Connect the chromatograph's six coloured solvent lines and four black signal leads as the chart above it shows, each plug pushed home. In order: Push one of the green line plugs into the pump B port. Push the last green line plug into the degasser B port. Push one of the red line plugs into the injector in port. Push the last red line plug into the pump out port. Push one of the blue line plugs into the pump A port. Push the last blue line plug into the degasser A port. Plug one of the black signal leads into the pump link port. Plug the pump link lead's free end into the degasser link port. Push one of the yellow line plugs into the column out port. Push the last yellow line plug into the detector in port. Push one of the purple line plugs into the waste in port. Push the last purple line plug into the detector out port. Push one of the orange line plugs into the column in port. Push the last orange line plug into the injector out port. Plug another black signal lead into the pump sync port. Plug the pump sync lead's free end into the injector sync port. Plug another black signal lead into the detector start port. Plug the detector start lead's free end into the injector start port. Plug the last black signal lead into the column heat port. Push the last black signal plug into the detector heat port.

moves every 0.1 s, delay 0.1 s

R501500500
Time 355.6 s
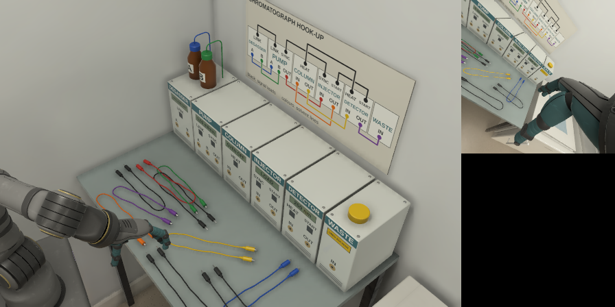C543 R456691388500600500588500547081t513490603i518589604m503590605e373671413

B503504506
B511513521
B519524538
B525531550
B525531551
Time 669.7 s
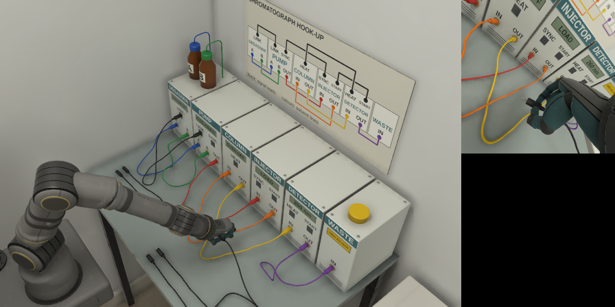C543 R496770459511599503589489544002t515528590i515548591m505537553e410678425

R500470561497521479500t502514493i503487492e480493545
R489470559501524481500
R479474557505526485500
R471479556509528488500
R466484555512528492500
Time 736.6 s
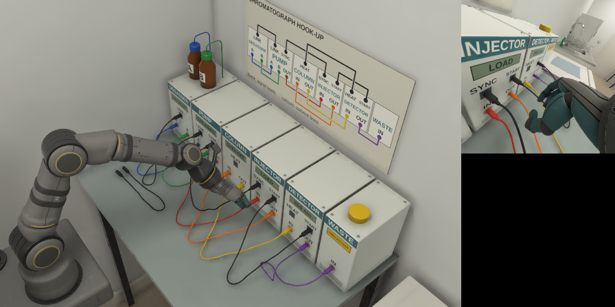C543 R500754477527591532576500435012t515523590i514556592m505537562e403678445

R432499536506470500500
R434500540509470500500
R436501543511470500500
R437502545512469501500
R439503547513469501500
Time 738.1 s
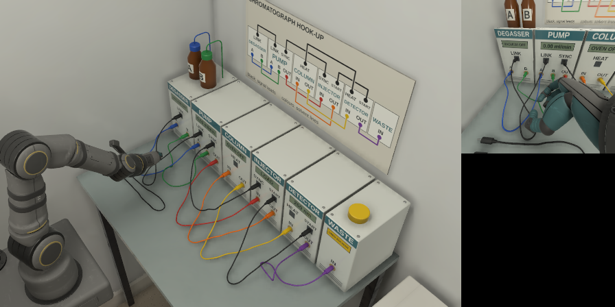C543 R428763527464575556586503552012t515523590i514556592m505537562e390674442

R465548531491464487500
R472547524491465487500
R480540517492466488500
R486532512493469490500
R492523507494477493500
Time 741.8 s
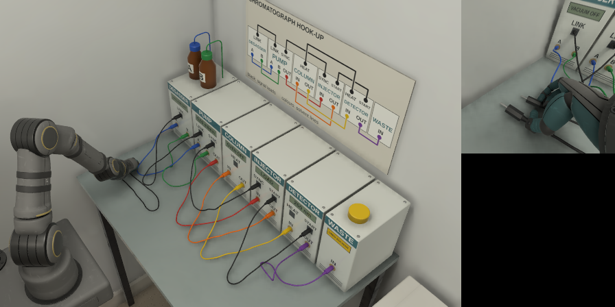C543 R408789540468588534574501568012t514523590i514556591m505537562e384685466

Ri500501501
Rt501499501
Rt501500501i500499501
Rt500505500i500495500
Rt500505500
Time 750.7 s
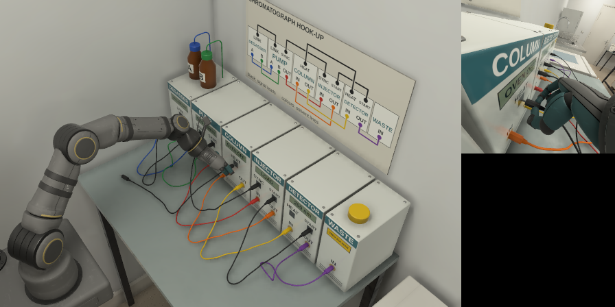C543 R497760512544585530557500418002t515528590i517548592m506538553e405694470

R505500506t502516491i502484489
R505500505t503518490i504482488
R506499506t503520488i504481486
R507500506
R507500507
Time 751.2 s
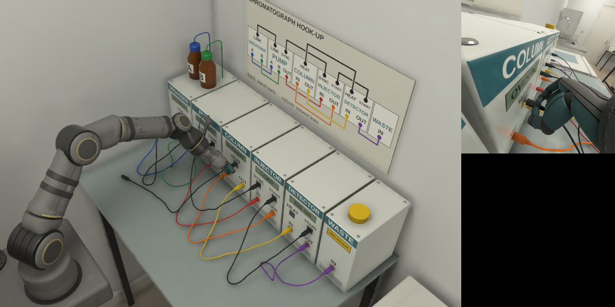C543 R498760514544585530557500418002t514529590i515548592m506538553e407695471

R508500507
hold
hold
R502500502
R500500500500499500500
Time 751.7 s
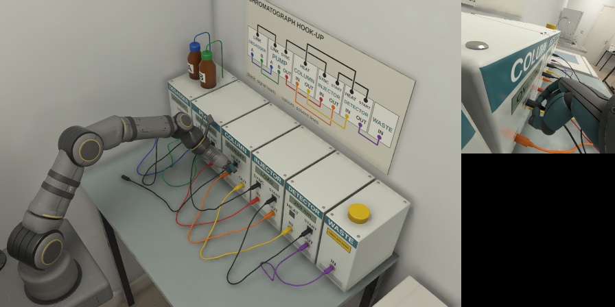C543 R499760514544585530557500418001t513529590i515548592m506538553e407696471

R499500499
R498500498
hold
hold
Rt504516491i504484490
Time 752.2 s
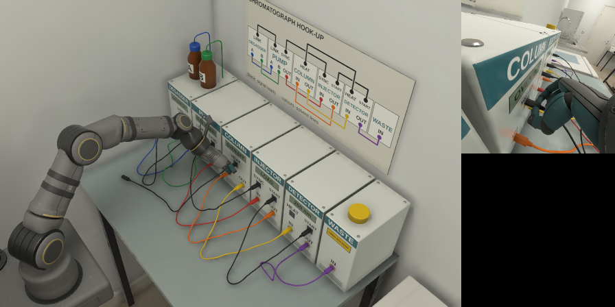C543 R499760514544585531557500418002t514529590i515547592m506538553e407695470

Rt503512494i503488493m500501499
Rt502509496i502490495
R500499499
Rt501507497i501493496
R500500499499500501500t500503499i500497499
R500500499498500502500t500500499i500500499
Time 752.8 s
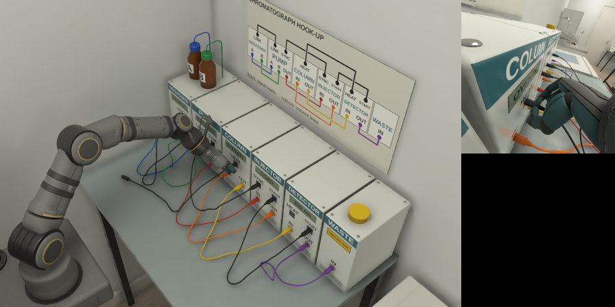C543 R499760514543585530557500418003t515528591i515548593m506539552e407695470

R500500499498500503500t500499500i500501500
R500499499498500504500t500498499i500501499
R499498499498500504500t500498500i500502500
R498497498498500503500t499494500i499507499m500499502
R496493496498500503500i499508499m500498506
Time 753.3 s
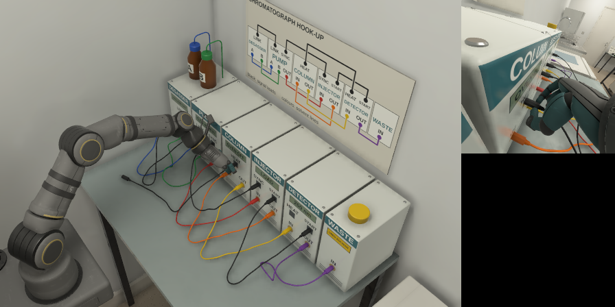C543 R498760513540588528557500418008t515524590i515552592m506538552e408696470

R494491495498500503500t499497500i499505499m500499507
R495492495t500501500m500499506
Rt500501500m500500505
hold
hold
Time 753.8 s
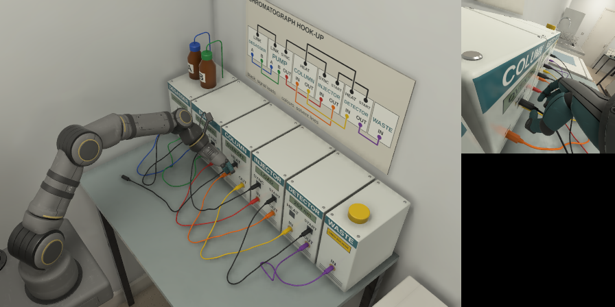C543 R497757512537589526557500418012t514522590i514557591m506537561e407694469

hold
R495498496t500501500i500498500
R490497493t501506498i501494498m500500499
R479495488500496502500t500502499i500498499m500500501
R469493485500490503500t501506498i501494498m500500499
R455492484501481505500t500498501i500502501m500500501
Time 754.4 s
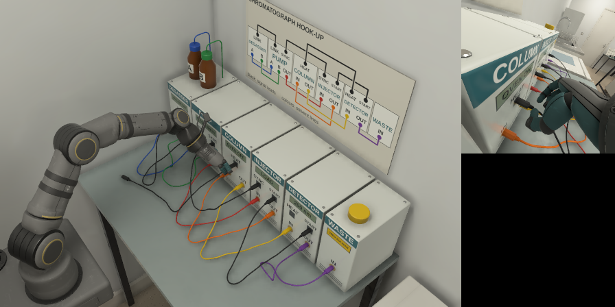C543 R493756510536589527559501419007t515525589i515553590m506537562e404689465

R443492487502472506500
R435493493503466507500
R431495501504463506500
R430498510505461504500
R430500516505461503500
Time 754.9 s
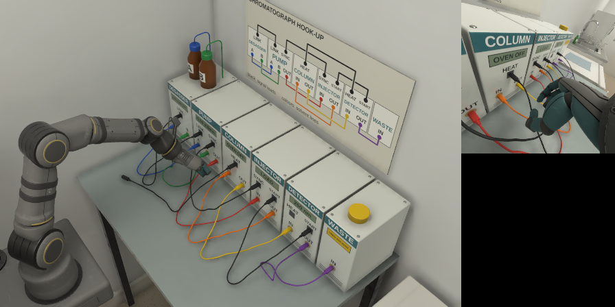C543 R471754507517590540584507447010t515524590i515555591m506537562e392675445

R431502522505460501500
R432504526505460500500
R434508528505460499500
R435512528504460498500
R437520528503460497500
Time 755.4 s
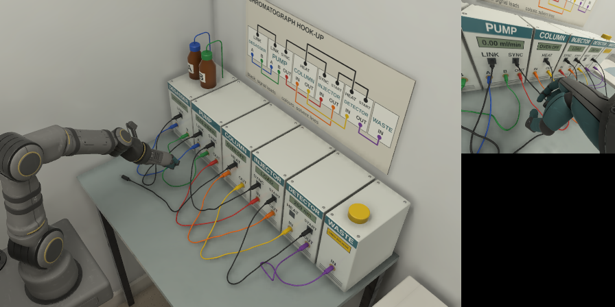C543 R444755516494587549599509496010t515524590i515555591m506537562e385672434

R442526526502462497500
R456526521501469498500
R471523513499478500500
R483521506498485500500
R490518503498488500500e510503509
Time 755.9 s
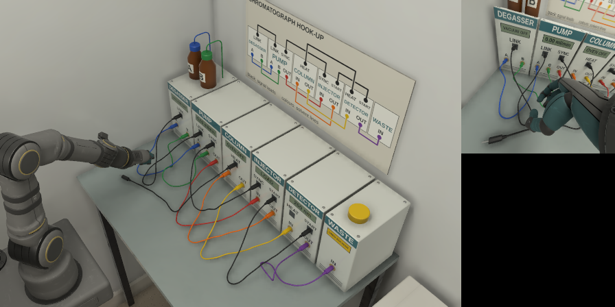C543 R425763523477587543592506538010t515524590i515555591m506537562e386672437

R492517503498490500500e515503508
R493516503499490500500
R493516504499490500500
R493514505500490500500e520504504
R491518505500486499500e529507504
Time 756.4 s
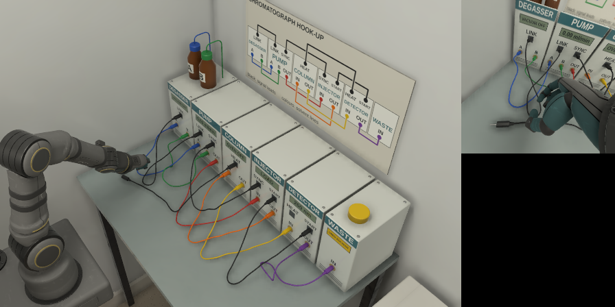C543 R421770524472589537587506549010t515524590i515555591m506537562e392674440

R490526506500478499500e547514503
R489532506501471498500e567523498
R491530506504466498500e578533490
R493524506506469498500e573536484
R496516504506477499500e555532484
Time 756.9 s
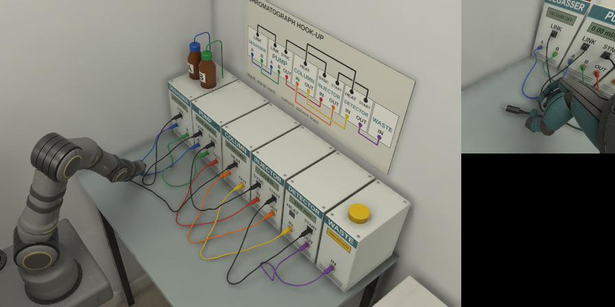C543 R417781526464589527567505574010t515524590i515555591m506537562e414682440

R498510502505486499500e535523489
Re519514493
hold
R500501500
hold
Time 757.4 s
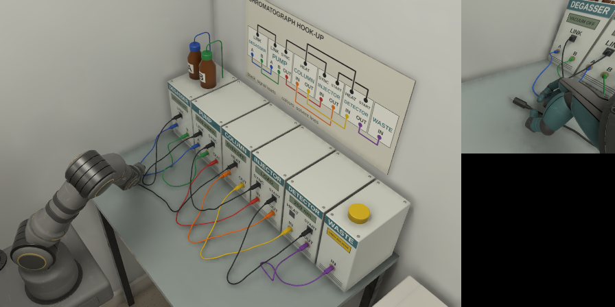C543 R416784526461588526554500584010t515524590i515555591m506537562e423688437

hold
R501500500
R499502501
R495505504
R491508507500499500500
R488511510
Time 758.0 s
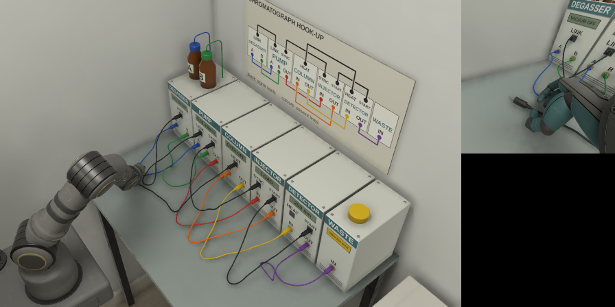C543 R415785527461588526554500584010t515524590i515555591m506537562e423688439

R488512509
R490511508e497503518
R493508505
hold
hold
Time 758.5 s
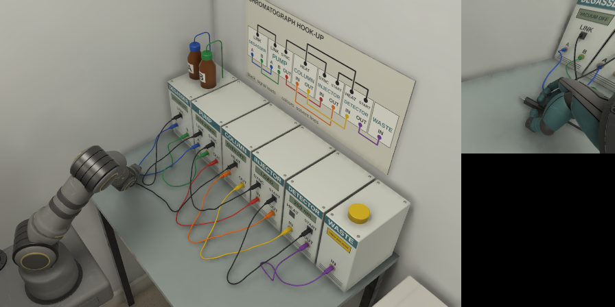C543 R411789530460588525554500584010t515524590i515555591m506537562e423690445

hold
hold
Rt500502500i500498500
Rt500504500i500496500
Ri500496500
Ri500496500
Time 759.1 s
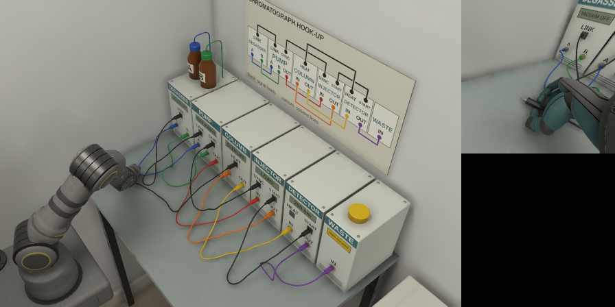C543 R411790530460588525554500584007t515526590i515553591m506537562e423690445

Rt499502500i500496500
Rt499500501i500496501
Rt499499499i500499499
Rt500502498i501497498m500500498
Rt500505497i501495496m500500497
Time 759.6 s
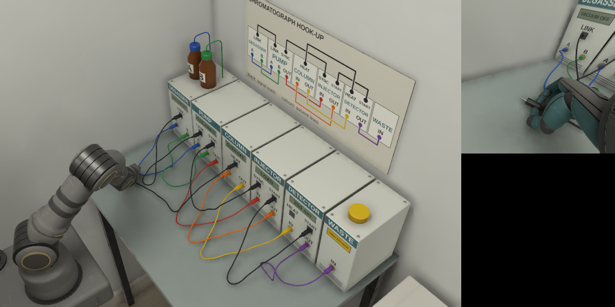C543 R411789530460588525554500584004t515526590i515550592m506537562e423690445

R501498499t501504498i501497498
R501493500t500503500i500498500m500500497
R501487500t500502500m500500497
R501482500
R500478500i500497499m500500497
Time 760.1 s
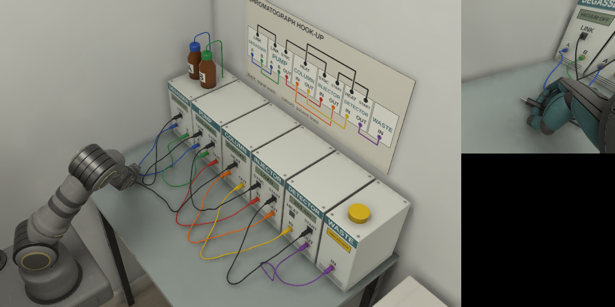C543 R411788530460588525554500584003t515527590i515549591m506537558e421688443

R500478500t501503500
R500482500
hold
hold
hold
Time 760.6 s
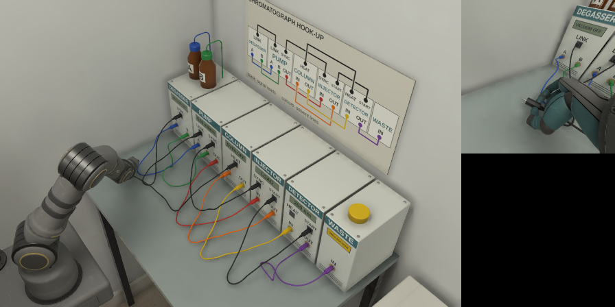C543 R411781530460588525554500584003t515527591i515549592m506537555e418685441

hold
hold
R501494499500500498500t500504498i501496498
R503488497500500494500t500506497i501494497
R509479493500502487500m500501499
R516472488500504480500t501506497i501494497m500501498
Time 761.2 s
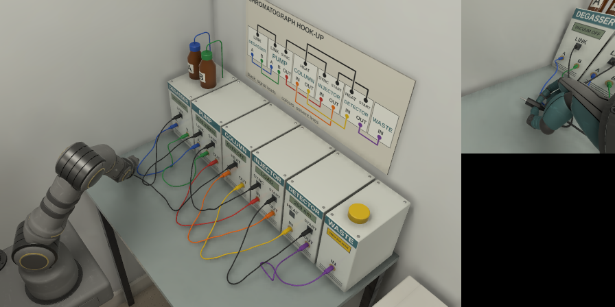C543 R411779530463589525554498584003t515528590i515549591m506537555e414682440

R528468481500509474500
R538465474500514472500
R547464469501518474500t501507497i502492496
R552464466503521477500t501509496i502491495
R555467464503523481500t501510496i502490495
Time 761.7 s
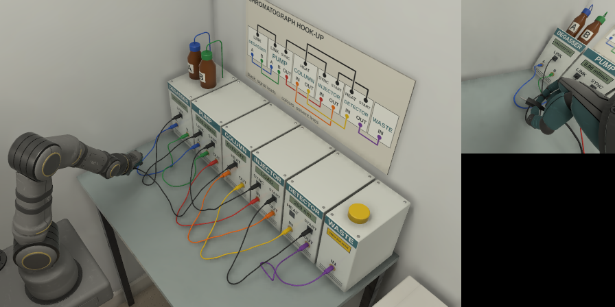C543 R424768522497596529562479576003t515528590i516548591m506538553e389673436

R557471462504525485500t501511495i501489494
R558476460504526489500t501512494i501488493
R558480458504527492500t502513493i501487492
R557484456504528495500
R557487455505529497500i500488492
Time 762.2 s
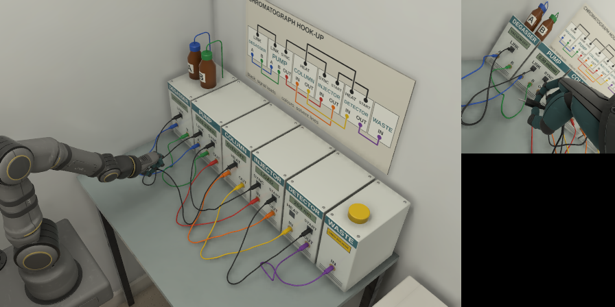C543 R447757509523592531578464551002t514529590i516548591m506538553e382672432

R557490455505529499500
R556493454506530500500
R556495454506530502500
R556497453506530502500
R556499454507530504500
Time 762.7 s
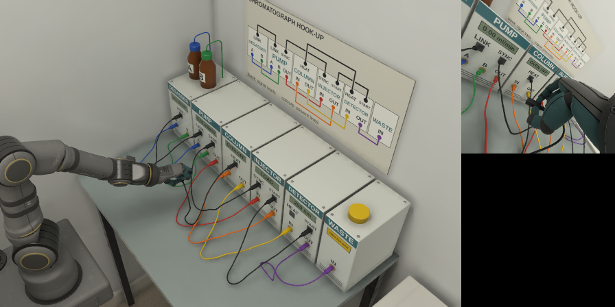C543 R469754492534590526591461515002t515529590i516548591m506538553e386672432

R556500454507529504500
R556502455508529505500
R556503455508529505500
R557504456509529506500
R558505457510528506500e542513495
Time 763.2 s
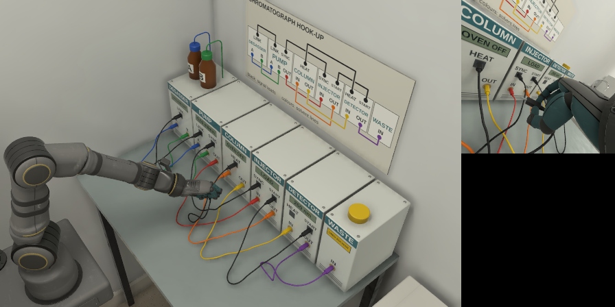C543 R491754475538590521591467476002t515529590i516548591m506538553e399674433

R560506460511527506500e545517493
R561507463512526505500
R563508468513525505500
R564509474514524505500
R560509482514522504500
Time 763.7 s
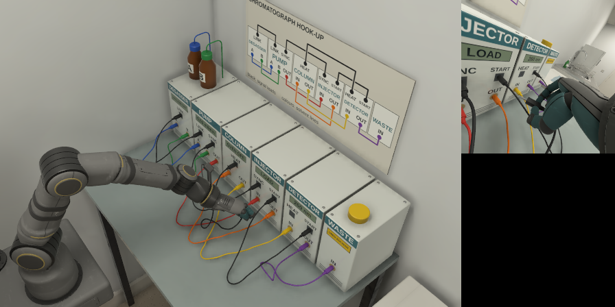C543 R514756461537590522579481442002t515529590i516548591m506538553e417682431

R553509490514520504500
R543507498512516504500
R533505503510512504500
R523503506507508503500
R515501505505505502500
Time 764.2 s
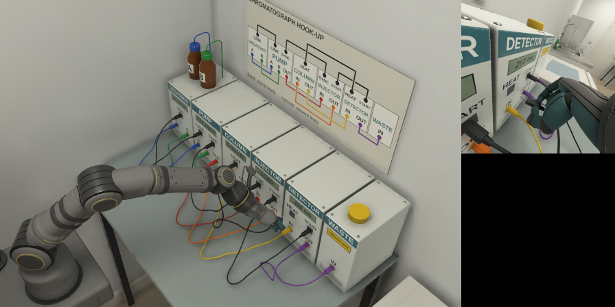C543 R532759459537589527564497423002t515529590i516548591m506538553e431695431

hold
R504500502t502511495i502490494m500500499
Rt501507497i501493497
R501500501500500499500t501506498i501495498
hold
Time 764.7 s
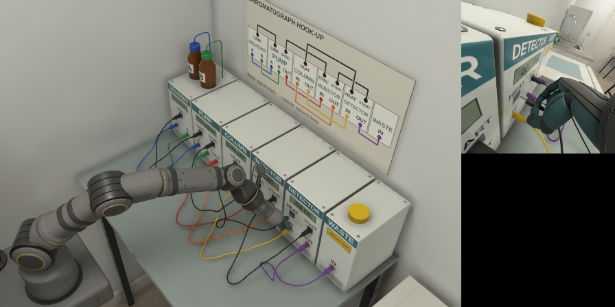C543 R535760460537588529561501421002t516528590i515548592m506538552e433697432

R500500500i501494497
hold
hold
hold
R499500501499498502500
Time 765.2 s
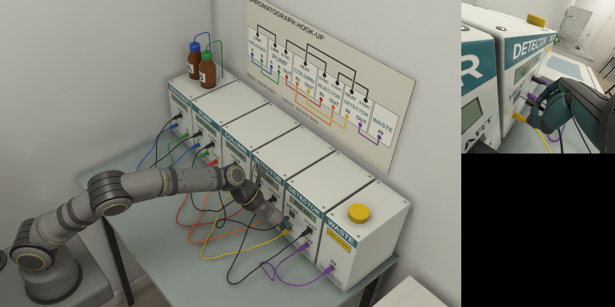C543 R535760460537588529561500421003t516528590i515548592m506538552e433697432

R498500501498497503500
R499500502
hold
R502500502
R503499502
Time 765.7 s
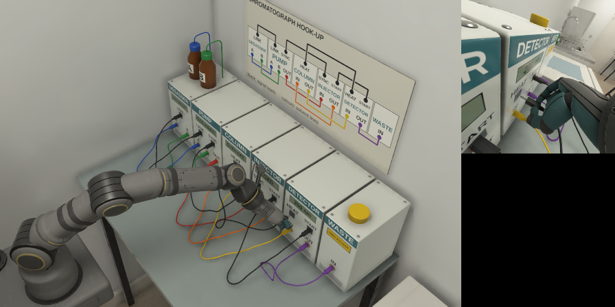C543 R535760461534590528563500423003t516528590i515548592m506538552e433697432

R503499502
R503499502
R503500502
R503500502
hold
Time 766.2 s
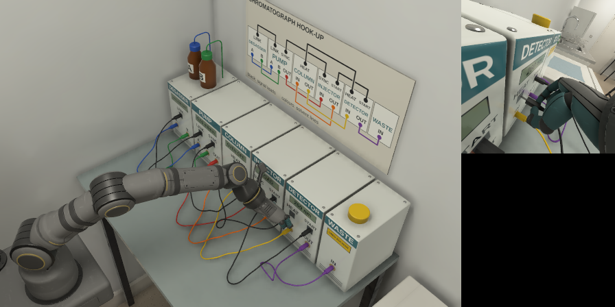C543 R536760462534590528563500423003t516528590i515548592m506538552e434698432

hold
R501500501
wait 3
R500500500501500498500t501507497i502493496
R500500500503501496500t501509496i502491495
R500500501504501495500i502491494
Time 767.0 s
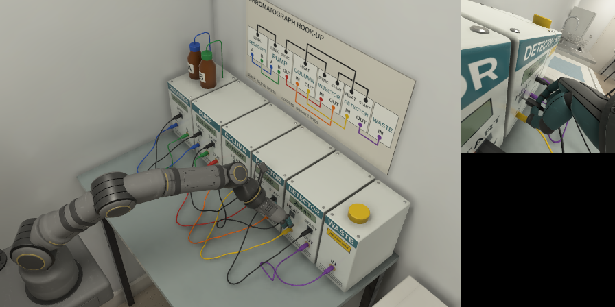C543 R536760462535589529563500423003t516528590i516548592m506538552e434698432

R501500501504501495500t501510496i501490494
hold
R502500501t501511495i501489494
R503500502i502490494
R503500504t501512494i501487492
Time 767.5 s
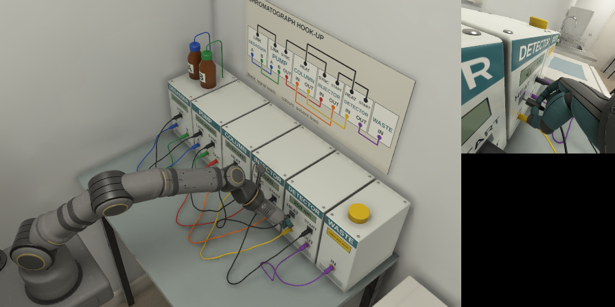C543 R536760462540586532562500422002t516529590i519549592m506538552e433697432

R503499507t502514493i498485489
R504499507t503516492i500483488
R505500507t504517491i502482487
R505500507t504519489i504481486
R505500506
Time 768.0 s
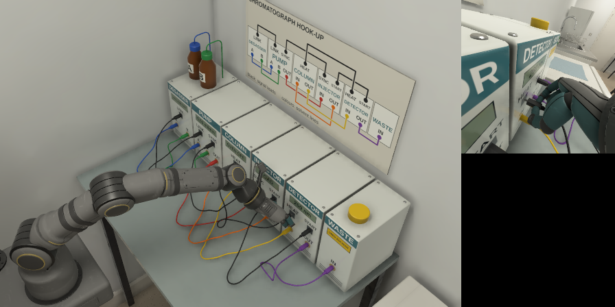C543 R537760463540586532562500422001t515529590i516548592m506538552e434699433

R505500507
R506500507
R507500508
hold
R505500507
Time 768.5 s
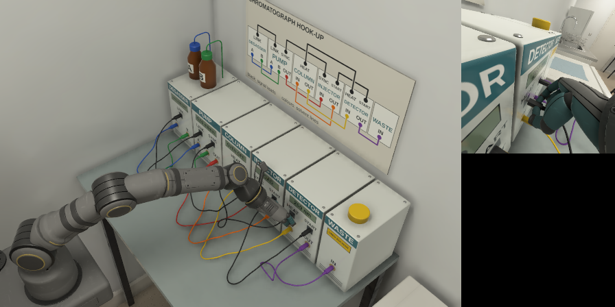C543 R538760464540586532562500422001t514530589i515549592m506538552e435700434

R502500503
R500500500
R499500499
R498500498
R498500498
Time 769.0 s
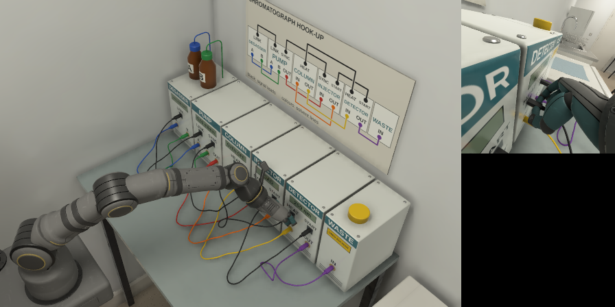C543 R539760464540586532562500422001t514530590i515548591m506538552e435700434

hold
Rt504515493i504484490
Rt503511496i502488493m500501499
Rt503508497i502490495
Ri502490494
